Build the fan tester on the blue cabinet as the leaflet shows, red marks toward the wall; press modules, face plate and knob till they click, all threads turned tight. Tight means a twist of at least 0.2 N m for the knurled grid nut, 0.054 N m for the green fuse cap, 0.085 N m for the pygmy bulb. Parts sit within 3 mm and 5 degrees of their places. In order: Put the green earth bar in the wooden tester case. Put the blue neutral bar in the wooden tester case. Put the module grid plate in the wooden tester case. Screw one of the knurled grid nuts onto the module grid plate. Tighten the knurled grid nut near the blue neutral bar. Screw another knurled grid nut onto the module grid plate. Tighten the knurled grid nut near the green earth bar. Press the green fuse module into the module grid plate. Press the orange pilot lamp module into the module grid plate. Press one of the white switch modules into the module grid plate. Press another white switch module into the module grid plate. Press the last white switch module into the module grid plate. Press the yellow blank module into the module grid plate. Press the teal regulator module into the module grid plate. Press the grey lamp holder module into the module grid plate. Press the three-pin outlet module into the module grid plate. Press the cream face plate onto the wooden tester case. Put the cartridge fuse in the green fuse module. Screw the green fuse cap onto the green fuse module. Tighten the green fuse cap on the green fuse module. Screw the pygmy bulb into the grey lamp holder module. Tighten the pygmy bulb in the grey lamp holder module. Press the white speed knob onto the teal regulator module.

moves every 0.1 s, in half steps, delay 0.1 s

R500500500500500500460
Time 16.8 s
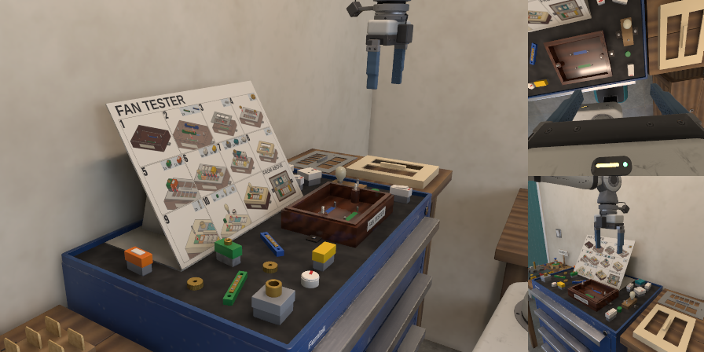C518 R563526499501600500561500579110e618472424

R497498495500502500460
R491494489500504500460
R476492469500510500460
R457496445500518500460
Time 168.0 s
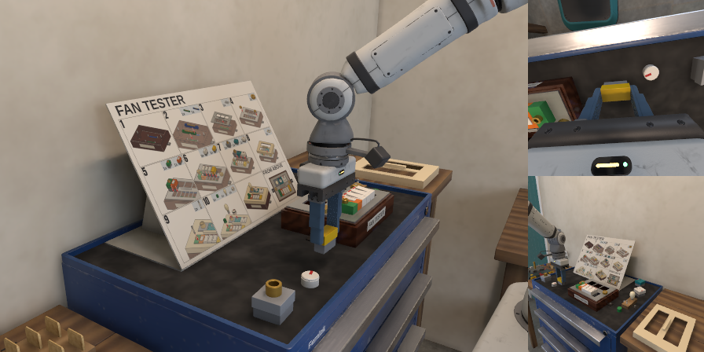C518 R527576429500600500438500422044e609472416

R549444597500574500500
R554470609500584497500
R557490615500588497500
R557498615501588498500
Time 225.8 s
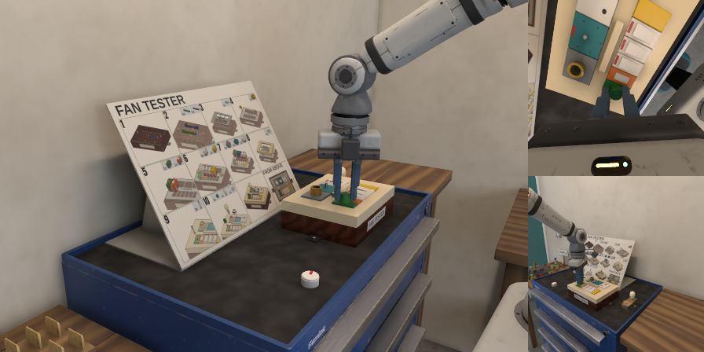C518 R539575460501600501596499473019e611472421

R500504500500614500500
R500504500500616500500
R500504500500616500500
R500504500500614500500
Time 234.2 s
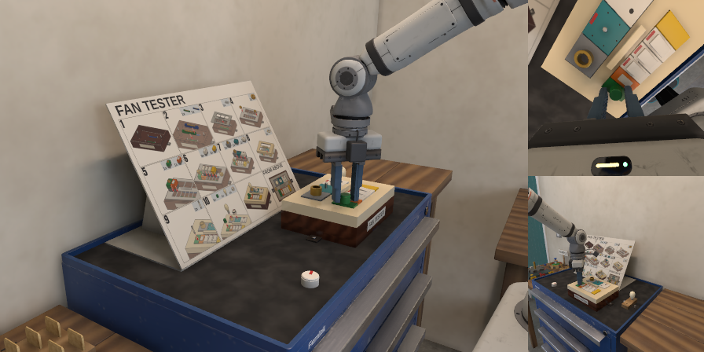C518 R539576460500600500590500544027e611472421

R499500502500380500500
R500500500500380500500
R500498500500380500500
R500498500500382500500
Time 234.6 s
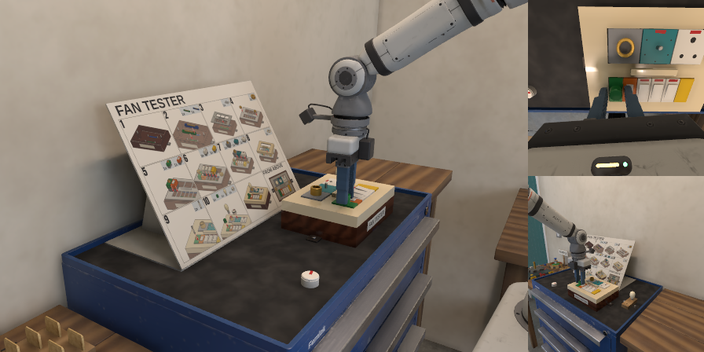C518 R539576460500600500525500597027e611472421

R500500500500386500500
R500500500500402500500
R500500500500430500486
R500500500500486500500
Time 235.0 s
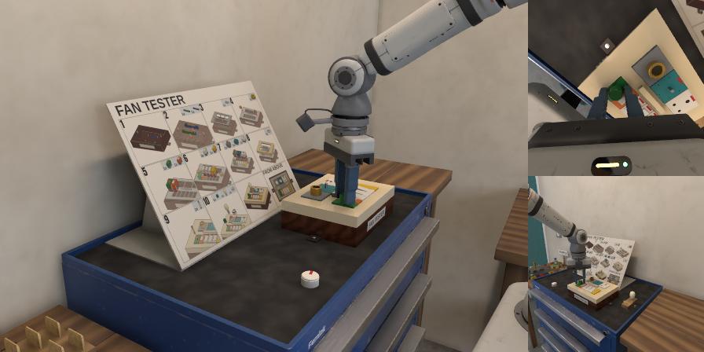C518 R539576460501600500457501590024e611472421

R501500498500540500500
R500500500502584501500
R500500500500610500500
R500500500500620500492
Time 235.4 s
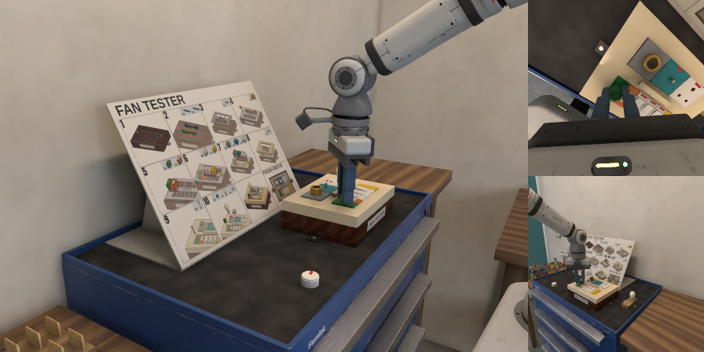C518 R539576460500600500506500600019e611472421

R502500501500622500500
R502500501500622500500
R502500501500622500500
R502500501501622498500
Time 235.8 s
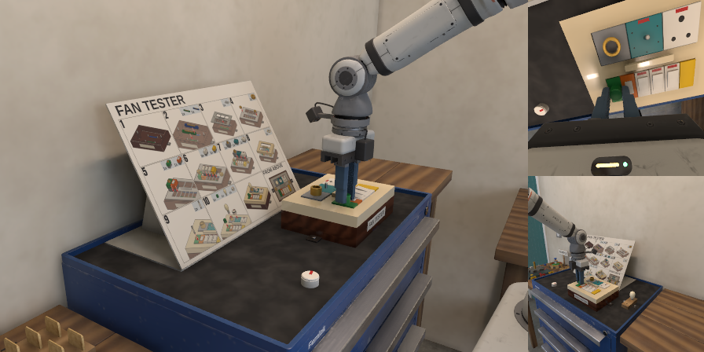C518 R539576460500600500581500559019e611472421

R502500501500620500500
R502500501500610500500
R503500500500596500500
R501502498501580498500
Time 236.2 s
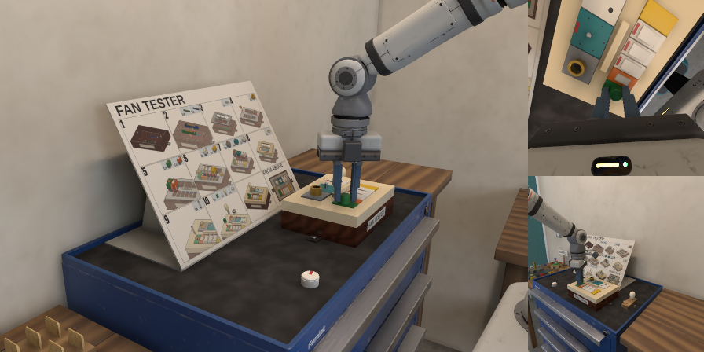C518 R539576460500600500598500478019e611472421

R501500498500572500500
R500500500500564500500
R502500501500552500500
R502500501500532500500
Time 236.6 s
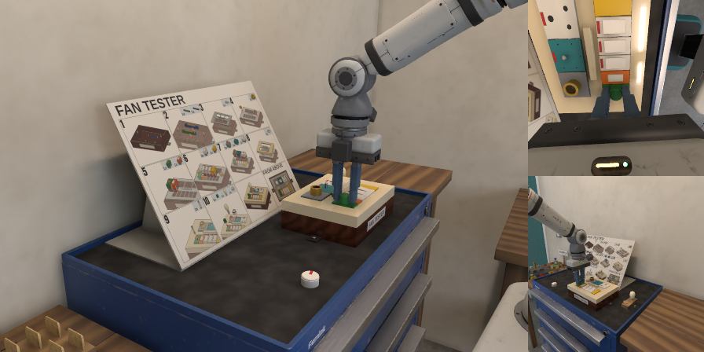C518 R539576460501600501583500444020e611472421

hold
hold
hold
R501500498500500500510
R501500498500500500508
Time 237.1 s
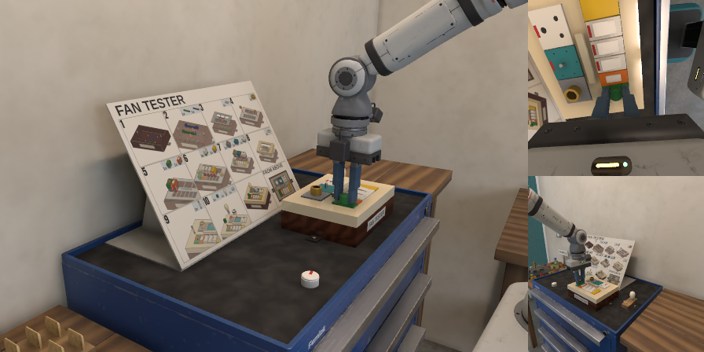C518 R539576460501600501580500440019e611472421

hold
R500500500500502500500
hold
hold
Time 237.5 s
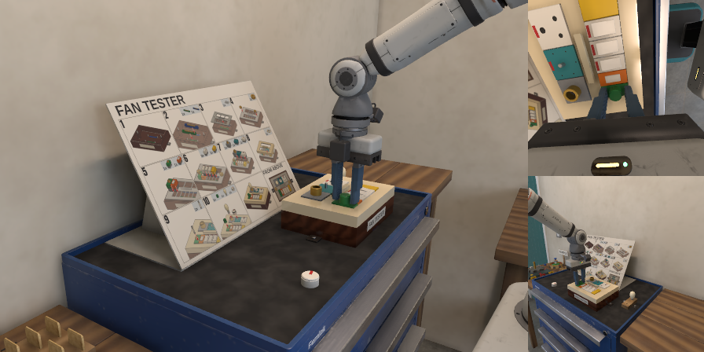C518 R540576460501600500579500439027e611472421

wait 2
R500486500
R500472500500498500500
R501464508500490500500
R503468524500480500511
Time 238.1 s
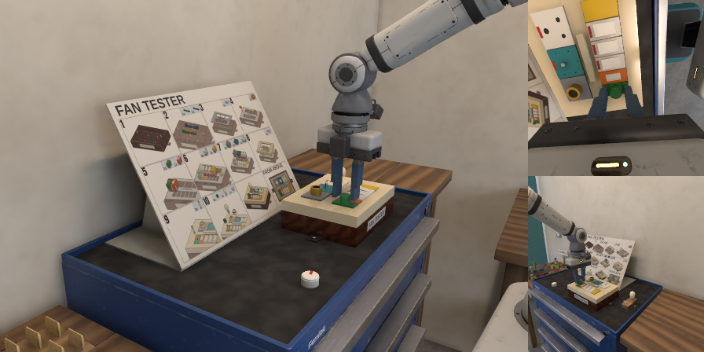C518 R539573460501600501580500440027e613472420

R506480552500456500500
R508492577500432500500
R510498596500416500500
R512500603500408500500
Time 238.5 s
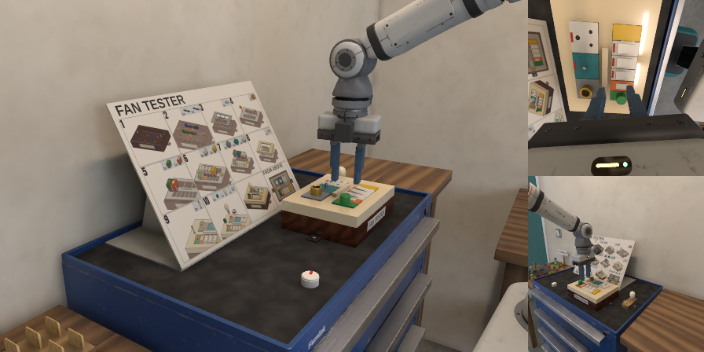C518 R541569472500600500596500473038e610473424

R513500605501404498500
R511500604501404498500
R510500606501404498500
R513500605502404501500
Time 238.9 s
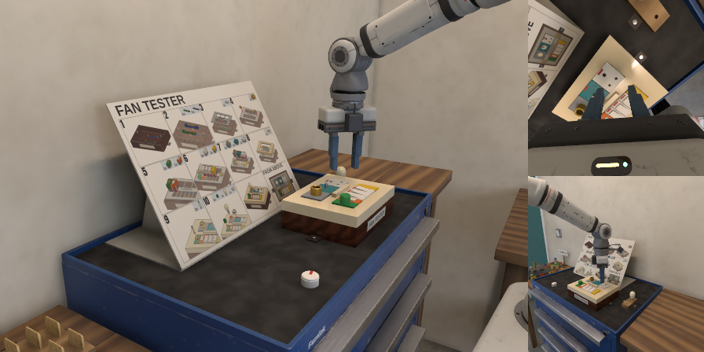C518 R543569494501600500591500541038e604476435

R513500605502406501500
R512502603500406500500
R510508596501412498500
R509518584503422500500
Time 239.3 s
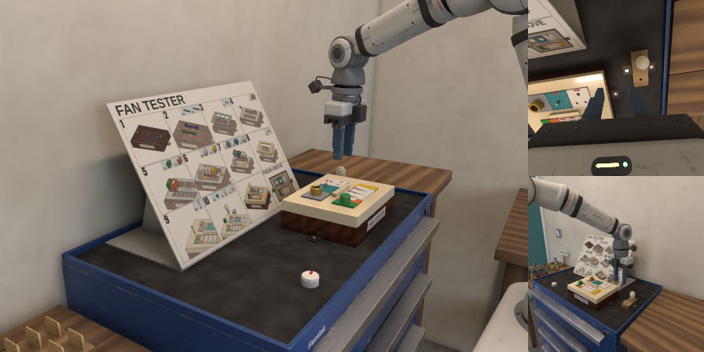C518 R546569516500600499545501589038e599481448

R507524556503446500500
R504526529500470500500
R501516511500488500500
hold
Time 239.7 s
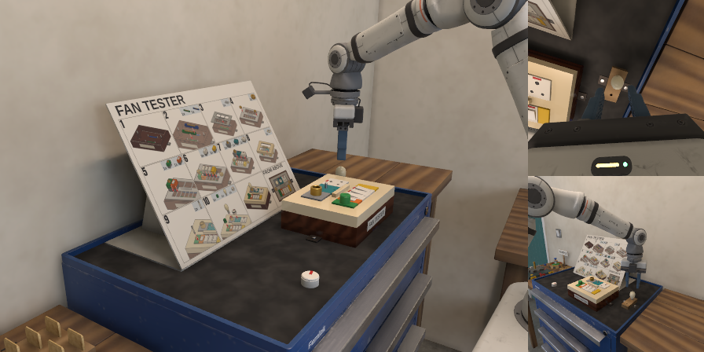C518 R547574526501600499513501599038e597485455

hold
hold
R500500500
hold
